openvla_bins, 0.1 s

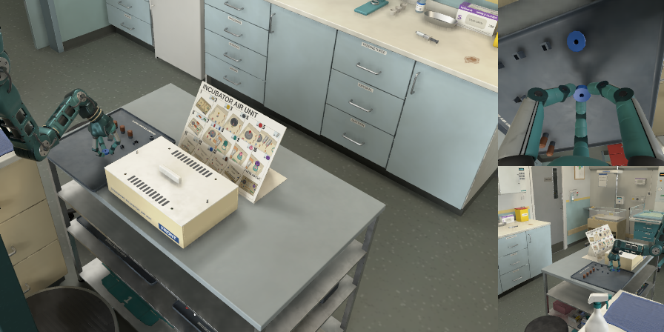R -548 -59 1984, -4 76 65, -100 1 -7, 21, tips 0 -18 152, 17 10 152, -16 9 152. Base. Camera 1308, 4 -76 -65

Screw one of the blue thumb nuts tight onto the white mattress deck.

141 124 117 128 122 123 11 128 128 128 128 128 128 128 128 128 128 128 128
